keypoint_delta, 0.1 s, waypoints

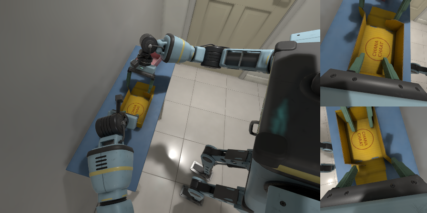R -65 592 469, -21 88 -43, -96 -9 28, 98. L -94 618 326, 16 77 61, 97 0 -26, 52. Base. Camera 635, 6 85 52, 100 -7 0

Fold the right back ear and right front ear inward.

R497508497509494499517508496 L500515499495501499504502497 B499500500
